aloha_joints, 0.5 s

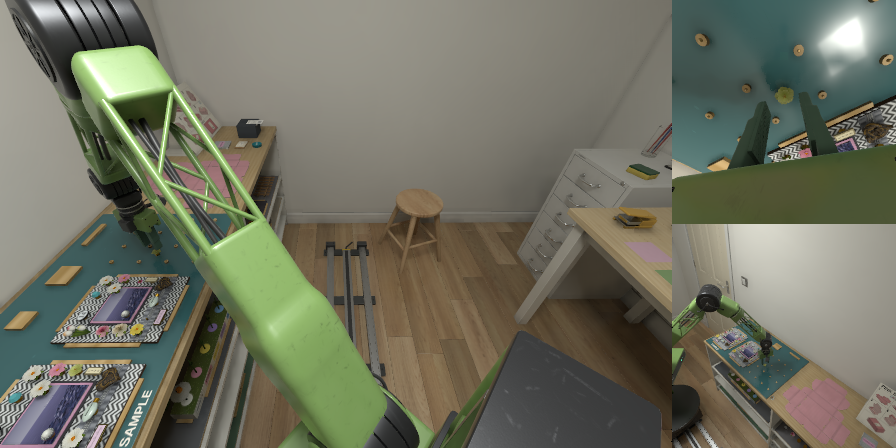R joints -2 40 101 0 39 -111, 864 29 50, 0 0 -100, -92 -40 0, 38. Torso joints 538. Base. Camera -2 131 671, 52 -58 -63, -74 -67 0
[-0.037, 0.695, 1.761, -0.004, 0.686, -1.937, 0.36, 0.538, 0.000, 0.000, 0.000]

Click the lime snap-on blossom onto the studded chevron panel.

[-0.037, 0.704, 1.766, -0.004, 0.674, -1.973, 0.37, 0.538, 0.000, 0.000, 0.000]
